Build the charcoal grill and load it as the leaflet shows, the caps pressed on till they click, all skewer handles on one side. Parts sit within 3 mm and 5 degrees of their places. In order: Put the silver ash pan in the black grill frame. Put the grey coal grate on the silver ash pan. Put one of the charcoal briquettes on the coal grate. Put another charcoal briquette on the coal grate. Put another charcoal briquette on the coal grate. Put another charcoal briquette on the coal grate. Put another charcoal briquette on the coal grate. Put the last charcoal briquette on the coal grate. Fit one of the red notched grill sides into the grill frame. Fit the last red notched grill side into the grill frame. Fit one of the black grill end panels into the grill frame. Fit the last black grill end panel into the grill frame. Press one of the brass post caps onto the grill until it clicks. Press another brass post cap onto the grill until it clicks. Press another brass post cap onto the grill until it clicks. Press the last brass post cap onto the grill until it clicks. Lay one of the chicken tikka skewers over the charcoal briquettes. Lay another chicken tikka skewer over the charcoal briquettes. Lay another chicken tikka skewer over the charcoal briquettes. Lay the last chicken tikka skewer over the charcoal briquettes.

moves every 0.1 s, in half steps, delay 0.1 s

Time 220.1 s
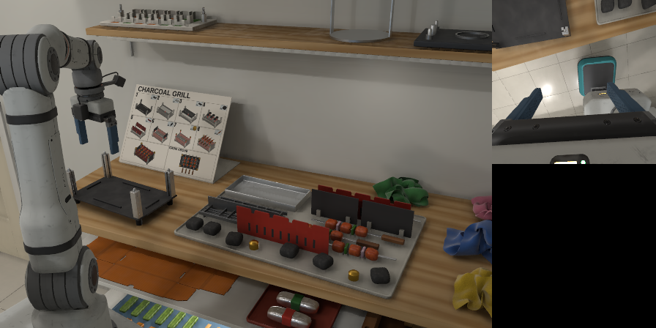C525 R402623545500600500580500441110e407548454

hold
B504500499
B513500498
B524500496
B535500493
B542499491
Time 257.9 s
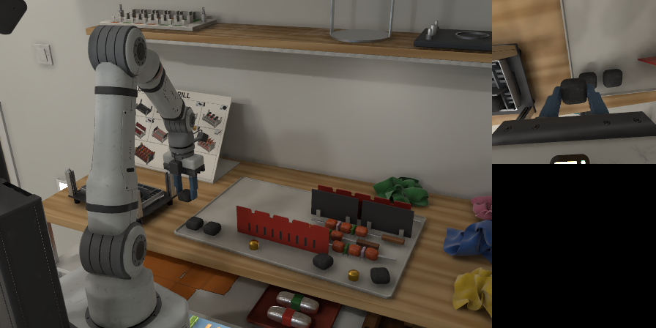C525 R449672572500600500585500447042e433553503

R410488575
R410490575
R411492573500502502500
R422498563
R438504551
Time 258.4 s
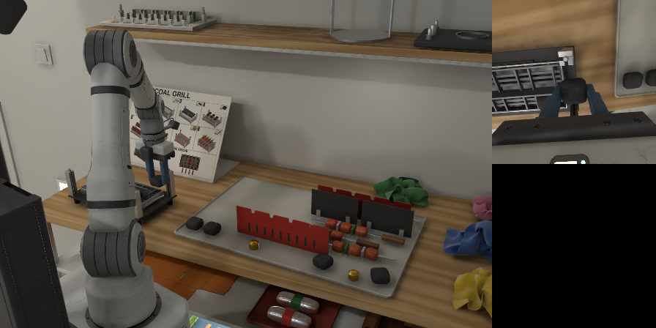C525 R426669590500600500584500446042e426557514

R457510536
R469514526
R482512515
hold
hold
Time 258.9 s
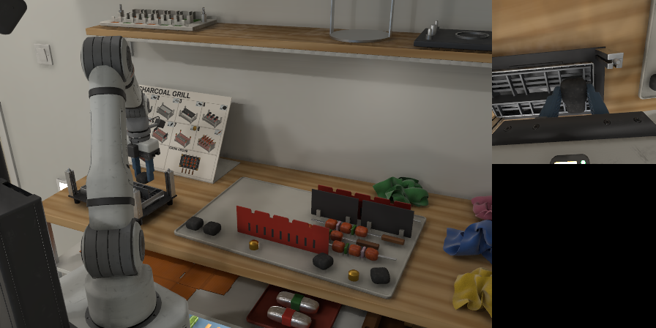C525 R416672599500600500584500446042e422562522

hold
hold
R500514500
R500530500
R500540500500500498500
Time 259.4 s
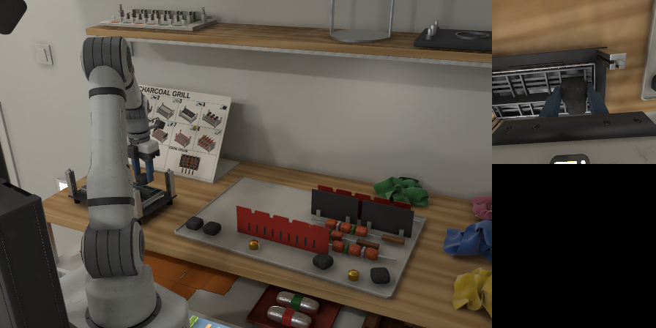C525 R416673599499600500584501446042e422562522

R500538500
R500528498
R500520500
R500510500
R500504500
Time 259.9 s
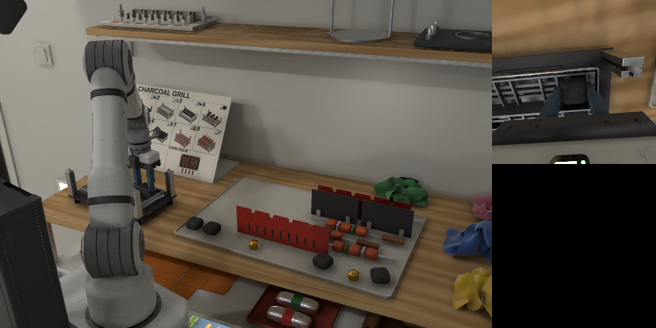C525 R416681599500600500584500446042e421564526

hold
hold
R500500500
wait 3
R500500500500500500515
R500500500500500500511
hold
hold
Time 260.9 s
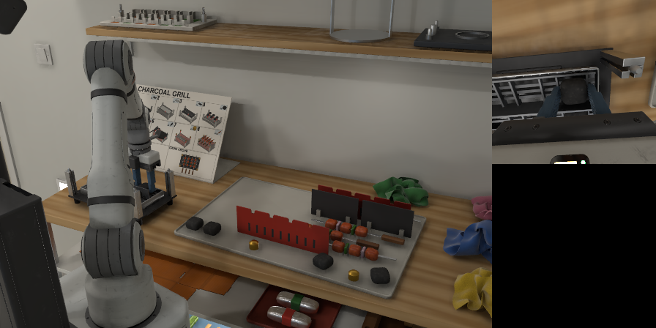C525 R416681599500600500584500446050e421564527

hold
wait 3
R500480500500500500497
R504460497
R518444485500500500507
R534446469500498500500
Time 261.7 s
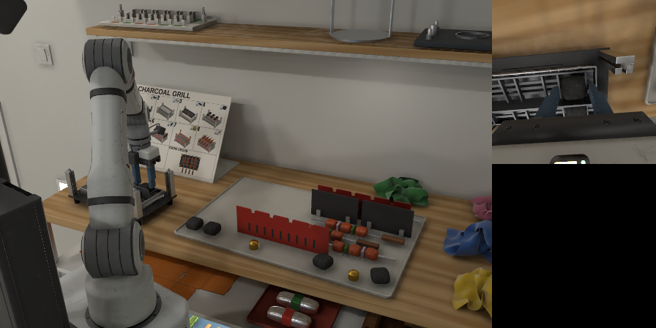C525 R416676599500600500584500446049e421563525

R556464450
R570484438500496500500
R577502431
R579510428
R579516428498498500500
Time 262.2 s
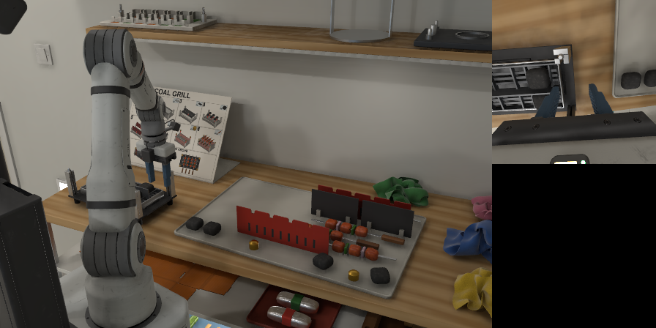C525 R432670585500600501585500448049e427556512

R577518429498496500500
R575522431
R571522433500498498500
R563522445500498498500
R549522457
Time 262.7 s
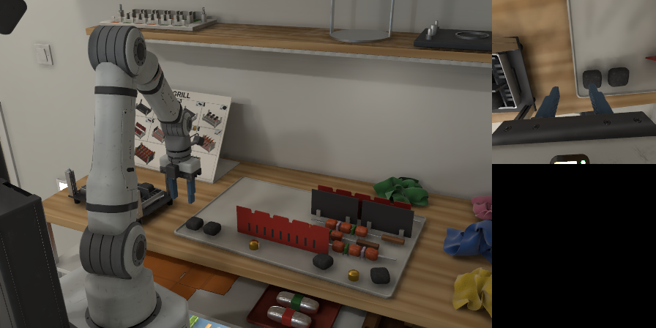C525 R450676567499600500586501449049e433553503

R532526471
R520526483
R509518493
R502508498500498500500
R500500500
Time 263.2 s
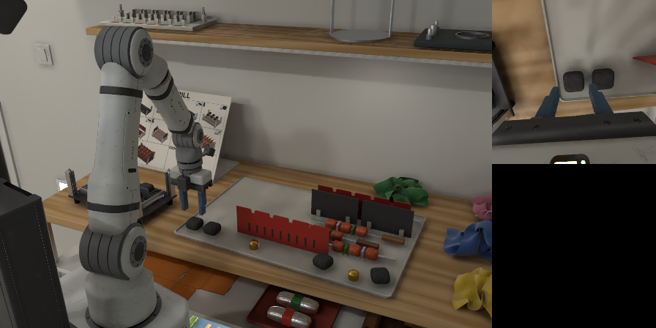C525 R456681562500600500587500450049e437553503

hold
hold
hold
R498512500500502500500
R498524498
R498538498
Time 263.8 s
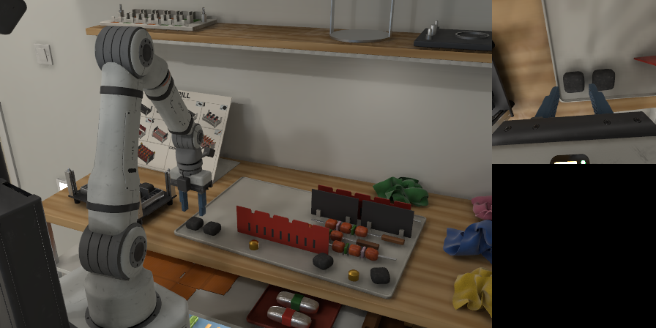C525 R456682562500600500587500450049e437554504

R500542500
R500538500
R500530500
R500516498
hold
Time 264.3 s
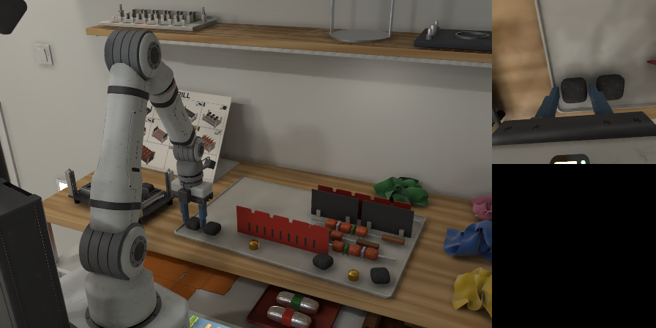C525 R456691562500600500587500450049e439557511

hold
R500498502500500500481
hold
R500500500
hold
hold
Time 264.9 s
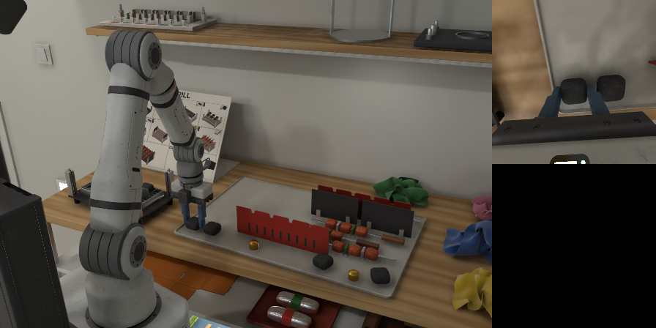C525 R456691562500600500587500450042e439557511

hold
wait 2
R496478503
R487456506
R464438519
R440434531500502500500
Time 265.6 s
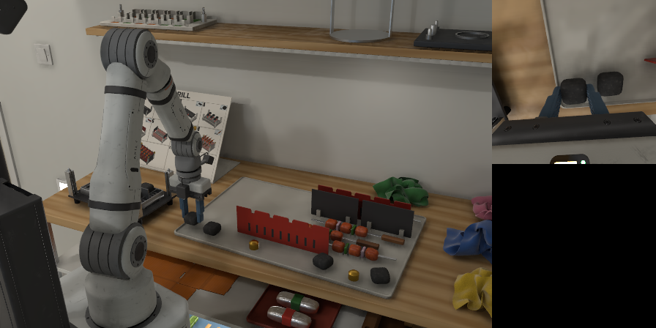C525 R454686563500600500587500450042e438555508

R421440543
R412450547500502500500
R406458551500502502500
R405464554500502502500
R405470554500502502500
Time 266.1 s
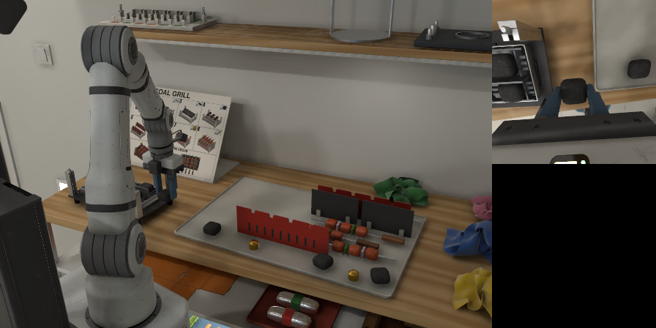C525 R434673574500600500586500448042e429553504

R403476556
R403482556500502502500
R401490556
R403496556500504500500
R405500554
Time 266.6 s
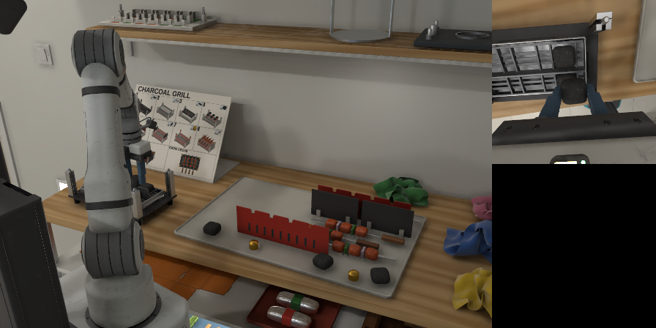C525 R410668588500600500585500447042e421556511

R418506546
R435510537
R455518526
R470522516
R485516508
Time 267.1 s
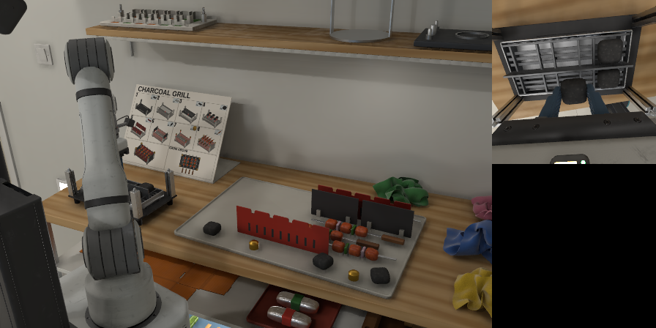C525 R393670598500600499584499446042e413562521

hold
hold
hold
hold
R502514500
R502530500502502500500
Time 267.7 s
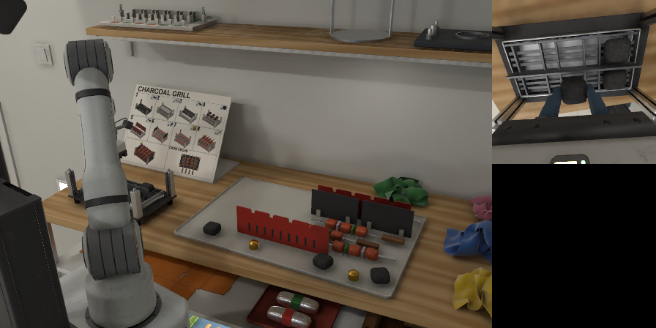C525 R392672598500600500584500446042e412563523

R502540500
R500538500
R500528500
R500520500
R500510500
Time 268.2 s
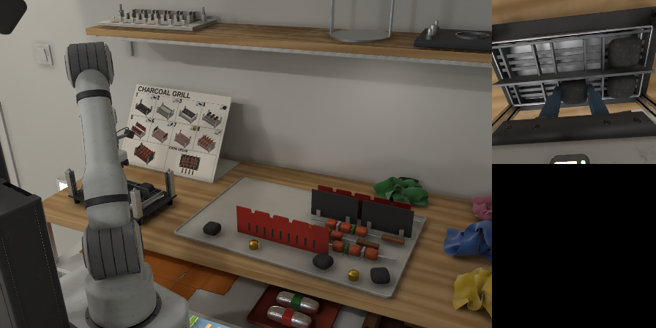C525 R392680598500600500584500445042e411566526

hold
hold
R500502500500500498514
R500502500500500498511
hold
hold
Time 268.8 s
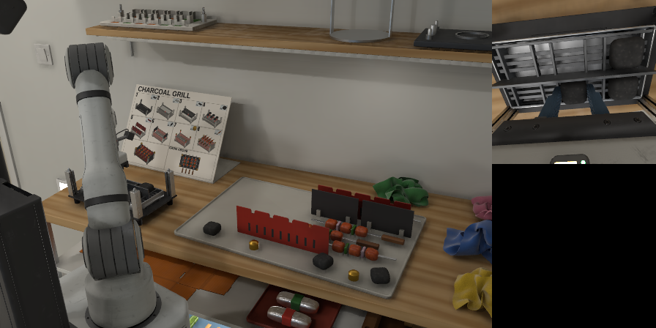C525 R392681598501600501584499445047e410566527

hold
hold
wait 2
R502476498
R507454495500500500509
R532438483
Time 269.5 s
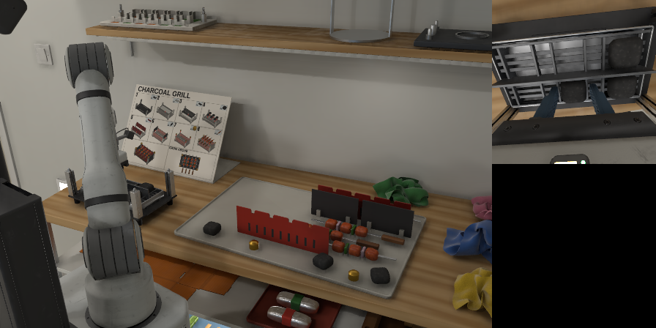C525 R392679598501600500584499445053e411566526

R558442468500498500500
R582462454
R595484446
R601500443498498500500
R603504443
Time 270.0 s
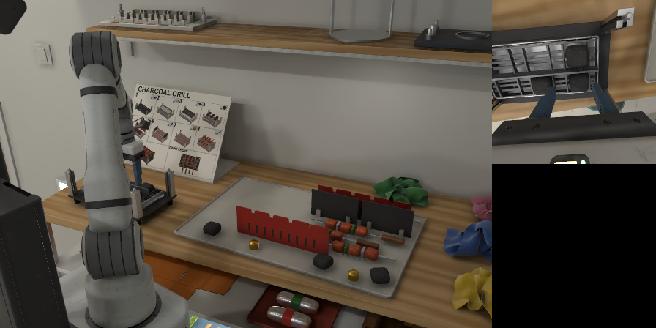C525 R409669588501600501584500446062e419558514

R603508441
R601510441500498500500
R601512441
R603514443500498500500
R603514443498498498500
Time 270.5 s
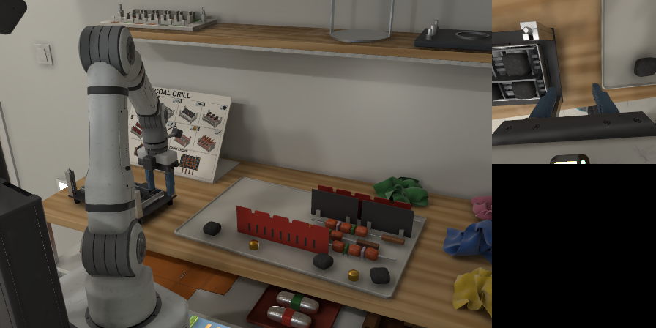C525 R435672574499600501585501448062e428553504

R603516443498498498500
R603516443
R599518446500498500500
R586520452
R569522462500498498500
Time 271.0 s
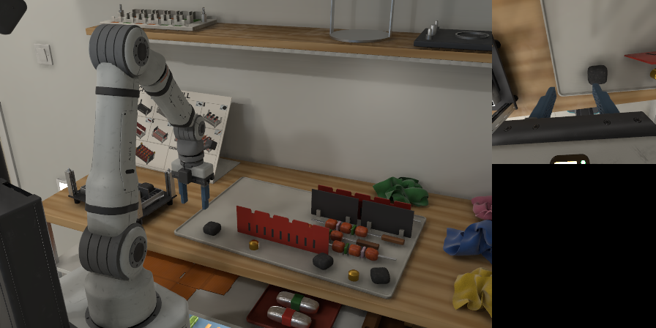C525 R460676560499600500586501449062e436552498

R549524475
R532526483
R517518492
hold
hold
